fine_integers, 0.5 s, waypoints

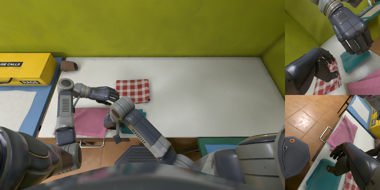R 261 121 872, 1 -29 -96, 3 96 -29, 29, tips 15 25 125, 21 69 125, 4 68 125, -13 69 121, -28 71 109. L 388 161 883, 0 -43 -90, 0 90 -43, 33, tips 15 -23 124, 21 -71 125, 4 -70 125, -13 -71 121, -28 -72 109. Base. Head 0 62. Camera 97 1 1530, 47 0 -88, 0 -100 0
26092,12051,87154,472,30981,-4554,2864,1507,2492,12466,2102,6861,12531,408,6850,12529,-1260,6892,12130,-2754,7103,10937,38837,16066,88342,45,-30630,6870,3257,1493,-2296,12409,2112,-7065,12537,428,-7042,12503,-1283,-7102,12143,-2801,-7234,10941,0,0,0,-13,10826

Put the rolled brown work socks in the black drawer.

25916,12018,87543,475,31063,-4049,2855,1507,2498,12491,2095,6901,12490,410,6905,12536,-1258,6897,12127,-2756,7108,10935,38847,16093,88312,44,-30636,6855,3269,1531,-2308,12407,2108,-7058,12539,431,-7031,12503,-1288,-7093,12112,-2795,-7251,10941,-5,1,0,-14,10811
